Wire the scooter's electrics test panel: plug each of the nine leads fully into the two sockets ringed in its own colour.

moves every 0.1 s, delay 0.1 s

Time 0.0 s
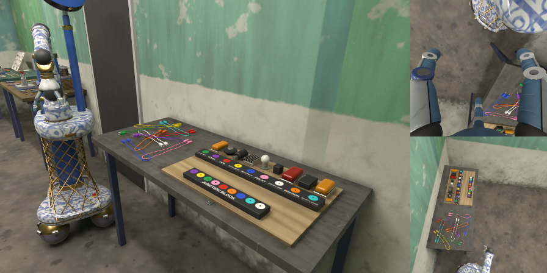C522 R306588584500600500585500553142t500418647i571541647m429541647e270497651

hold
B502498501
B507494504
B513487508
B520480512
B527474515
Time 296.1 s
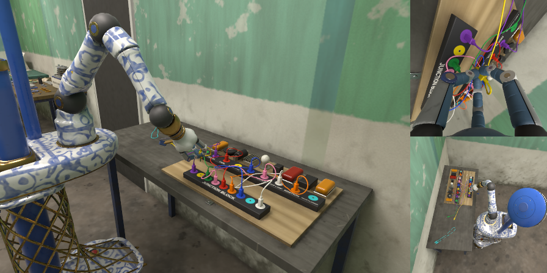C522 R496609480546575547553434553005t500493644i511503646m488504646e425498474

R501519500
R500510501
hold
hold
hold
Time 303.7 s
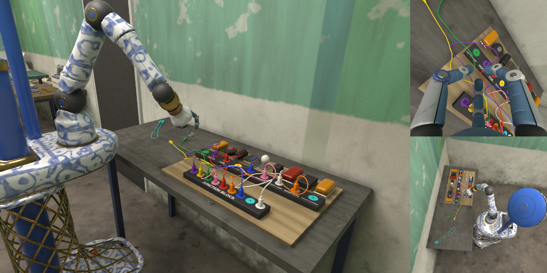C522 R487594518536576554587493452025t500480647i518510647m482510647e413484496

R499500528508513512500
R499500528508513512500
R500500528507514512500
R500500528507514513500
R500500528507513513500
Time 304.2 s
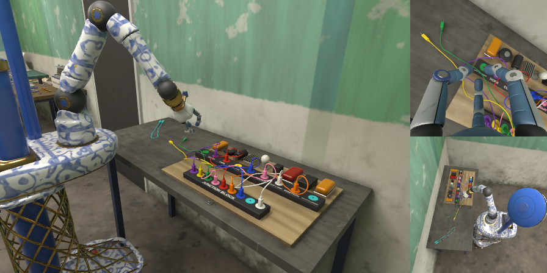C522 R487594533532577555571519432025t500480647i518510647m482510647e414484501

R500501528507513512500
R500501529507513512500
R500500529507514513500
R500500528507514513500
R499500527507514513500
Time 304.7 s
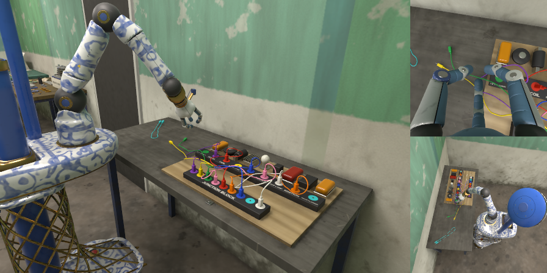C522 R486595548528577557545542421025t500480647i518510647m482510647e415486507

R499500527507514512500
R500500528506513512500
R500501529506513513500
R500501528506513513500
R499500528506514513500
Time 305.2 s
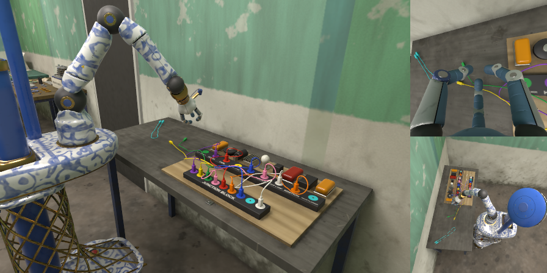C522 R486595561525577559516557419025t500480647i518510647m482510647e417487512

R500499528506514513500
R500500528505513513500
R500501528505513513500
R499500526505513513500
R499500516503508508500
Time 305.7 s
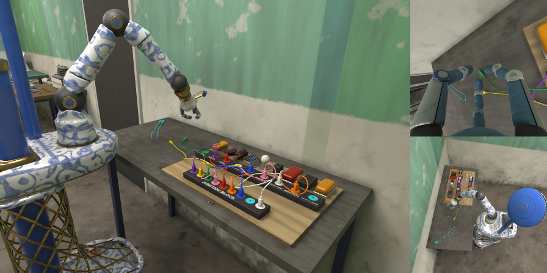C522 R486595576521577560482564425025t500480647i518510647m482510647e418489519

hold
R500499500501501500500
hold
R500500500
hold
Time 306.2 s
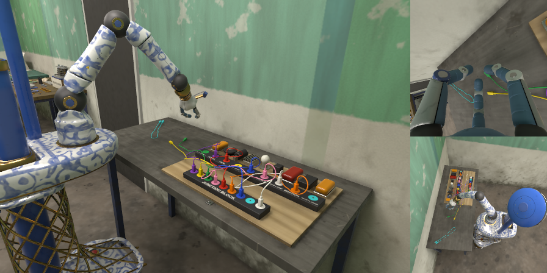C522 R486595579521576561475564428025t500480647i518510647m482510647e419490521

B494504500
B484510500
B474517500
B470520500
B471520500
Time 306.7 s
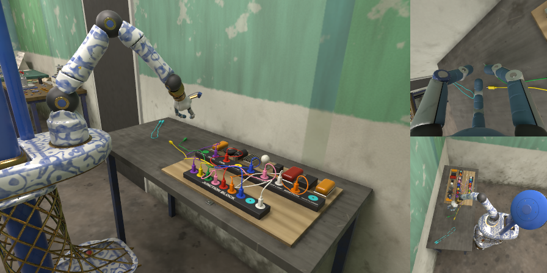C522 R475595577521576561475565428025t500480647i518510647m482510647e408490519

B476516500
B486509500
hold
hold
hold
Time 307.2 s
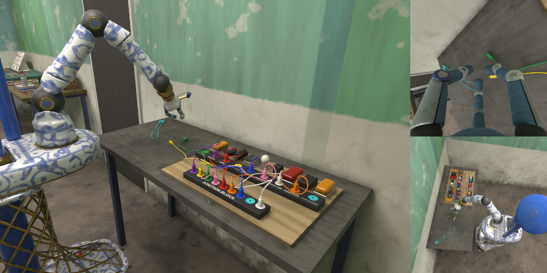C522 R467595576521576561475565428025t500480647i518510647m482510647e400490517

hold
hold
hold
R501512502
R501524504
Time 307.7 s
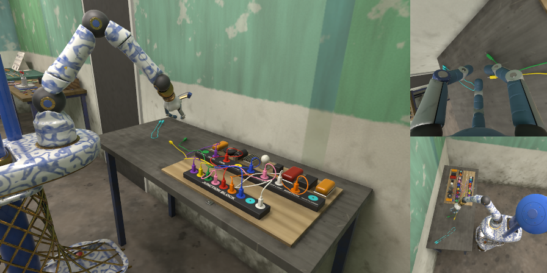C522 R467596576521576561475565428025t500480647i518510647m482510647e400490517

R503535508
R504539510
R504539511
R504536510
R503530509
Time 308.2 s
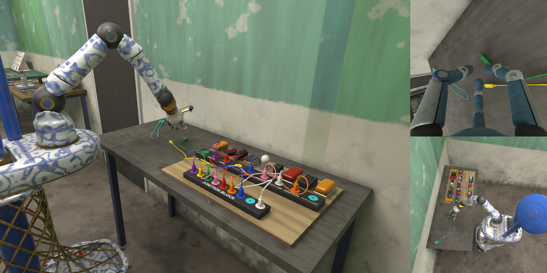C522 R469615580520577561475564428025t500480647i518510647m483510647e411500520

R503523507
R501513504
hold
hold
hold
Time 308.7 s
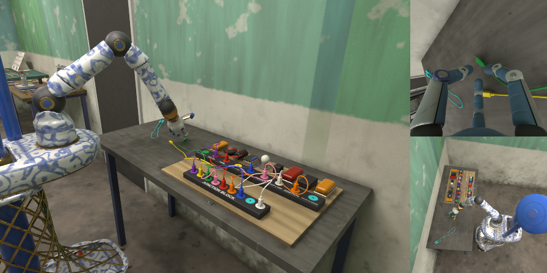C522 R469623583521577561475564428025t500480647i518510647m483510647e417508522

R502504505
R504509510
R504512513500501500500
R504511513
R504511512
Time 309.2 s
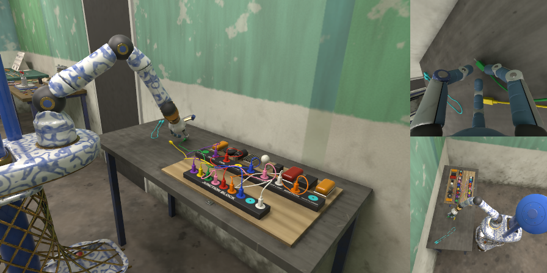C522 R471627587521577561474564428025t500480647i518510647m483510647e419511525

R504511511500501500500
R503509508
R501507504
R501505502
R500505501
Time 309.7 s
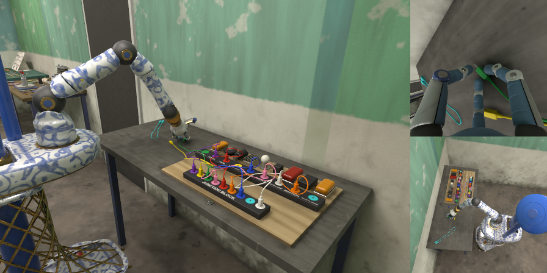C522 R472632591522577560474564428025t500480647i518510647m483510647e421516528

R500503501
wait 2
R500501500
Rt500504499i498499500m502499500
R500503501t500506499i496498500m504498500
R500505501t500506500
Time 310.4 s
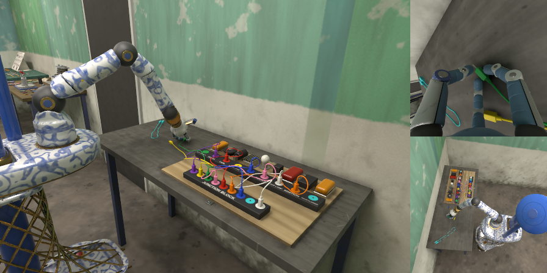C522 R472633591522577560474564428021t500481647i517509646m484508646e422517528

R500505501t500504500i496499500m504499500
R500504500t500504500i496500501m504500501
Rt500501499i499502500m501502500
R501504501t500505497i493500497m506500497
Rt500509495i488497494m512497494
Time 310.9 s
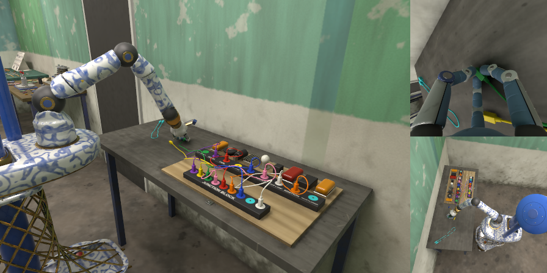C522 R472634591522576561474564428011t500486646i513504646m487504646e422518528

Rt500511495i486496493m514496493
hold
Rt500509496
R500501500
R499492499
R499482498499500499500
R499475497498496495500t500505497m514496493
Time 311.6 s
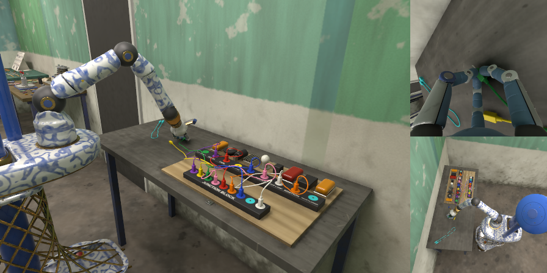C522 R472632591522577560474564428007t500491644i512504645m488504645e422518528

R499473497496491491500
R499473497495488489500i486496493
R499473497495487488500t500504498m515496492
R499474496494486488500
R499474495494486488500
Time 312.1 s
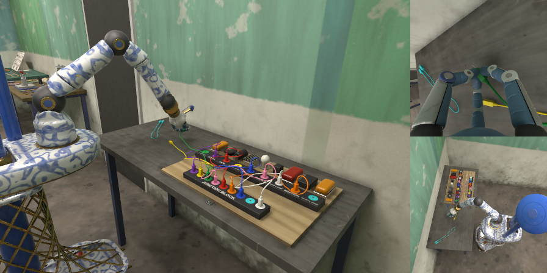C522 R472618590525577559499561421006t500491644i512504645m488504645e415507526

R499475494494487488500i486496492
R499476492494487488500
R499476490494487488500t500503498i485496492
R499477488494487488500
R500478486494487488500t500503499m516496492
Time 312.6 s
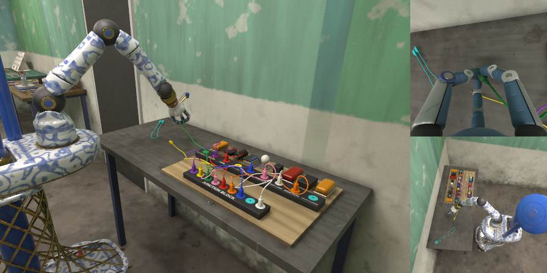C522 R472604585528577557535547419007t500491644i512504645m488504645e405496523

R500480484494486488500m516497492
R501482482494486488500
R501484480494487488500i485497492
R502486478493487488500
R502488477493487488500m516497491
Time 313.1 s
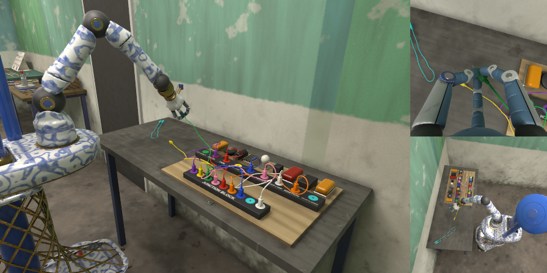C522 R472595576531577556561529426006t500491644i512504645m488504645e401490518

R502491476493487489500
R502493475493487489500
R502495474493487488500t500502499i484497492
R502496474493487488500
R502498474492487489500
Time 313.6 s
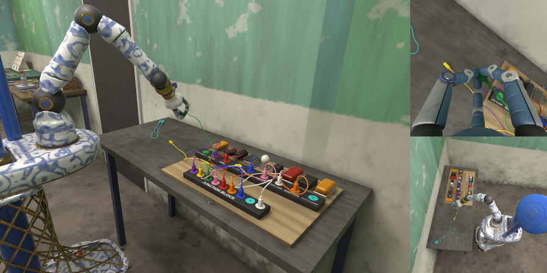C522 R473591561535576554582503443006t500491644i512504645m489504645e396486510

R503499475492487489500
R503500474492487489500
R503501474492487489500
R504501474492487489500m517498491
R505501475492487489500
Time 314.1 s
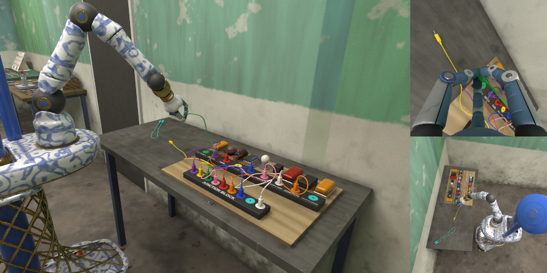C522 R475591549537577552591480464007t500491644i512505645m489504645e396485505

R506501475492487489500t500501499
R508501475492487489500i484497492
R511501476492487489500
R513502478491487489500t500501500
R517503482491487489500
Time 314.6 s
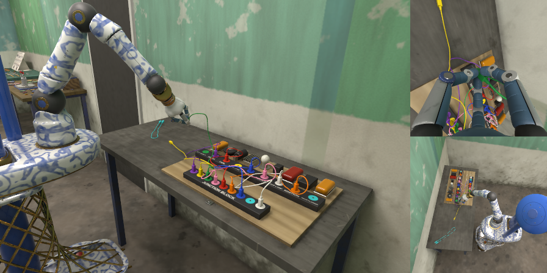C522 R480591536540576551590458491007t500491644i512505645m489505645e397486500

R520504487491487489500
R523505494491487489500i483498491
R524505501491487489500
R523507505491487489500
R522510506491488489500
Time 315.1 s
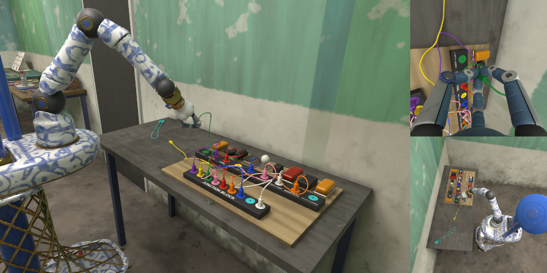C522 R491594532543576549579442521007t500491644i512505645m489505645e404490498

R520515506491488489500
R517518505491488489500
R513521504491487489500e516516496
R509524502492488490500e516516493
R505527501495493493500e516517490
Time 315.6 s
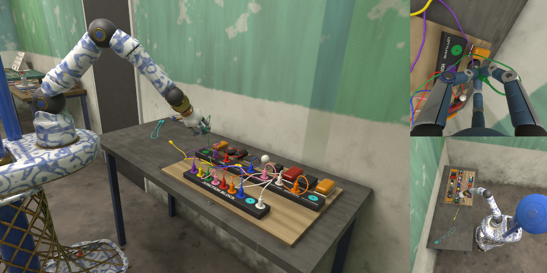C522 R500603535546575547558434548007t500491644i512505645m489505645e413498497

R502528501498497497500
R501525500
R500518500
R500509500
R500503500500500499500
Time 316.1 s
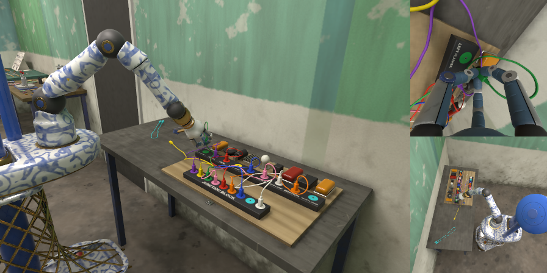C522 R501616535547575547553433552007t500491644i512505645m489505645e420507493

R500500500
hold
hold
R499502499501500501500
R497505498501500502500
R497506498502500502500
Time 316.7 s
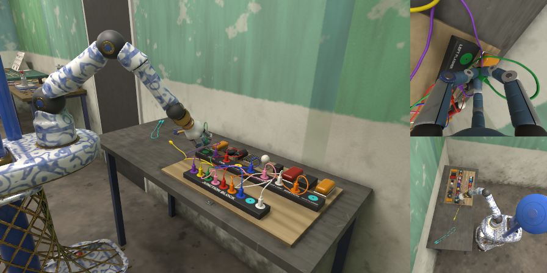C522 R501616535547574547553433552007t500491644i512505645m489505645e421507492

R497506498502500502500
R498507499
R499507500
R500506500
R500505500
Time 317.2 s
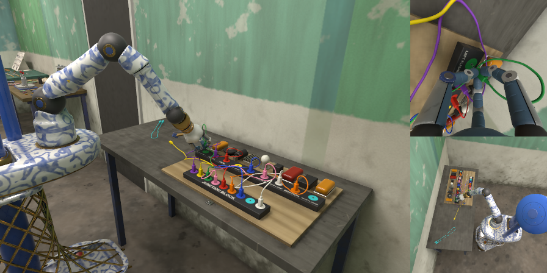C522 R500620534545574549555433551007t500491644i512505645m489505645e422510491

R500506500
R500506500
R500504500
hold
R500502500
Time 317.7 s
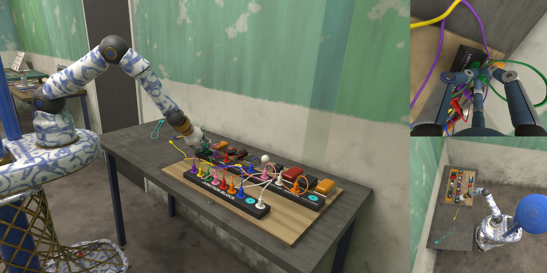C522 R500622534546574549555433550007t500492644i512506645m489505645e424511490

hold
R500502500t500503499i478494486m523494486
R500504500t500513493i468488475m532488475
R500507500t500519487i462484465m538484464
R500509501499500501500i462484465m538484464
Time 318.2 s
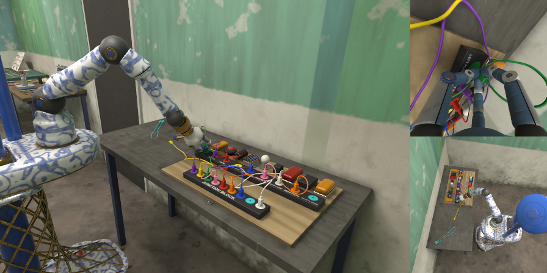C522 R500623534546574549555433550005t500494643i511505644m489505644e424512490

R501510501t500516489i462484465m538484464
R501512502499500501500t500515490
R501513502499500502500t500514491
R501511501t500520484i466482470m534481470
hold
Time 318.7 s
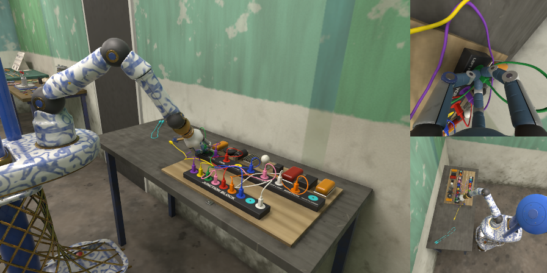C522 R500625534545575548555434551003t500496642i511506644m489506644e425514490

R501505501499500501500
R500501501t500518486i466481470
R500500501t500517487
hold
hold
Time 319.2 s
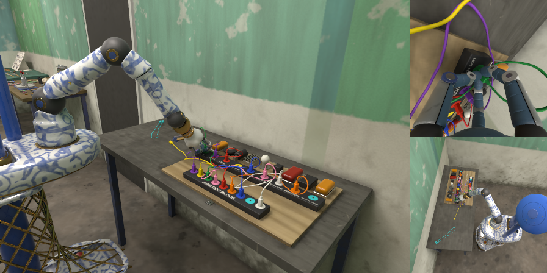C522 R500625534544576548556435552002t500498640i511505644m489505644e424513491

Rt500513491i473486479m527485479
Rt500505497i490495494m510494494
R500501501t500499500i501500500m499500500
Ri501500500m499500500
Rt500498500i501501500m499501500
Rt500497500i501501499m499501499
hold
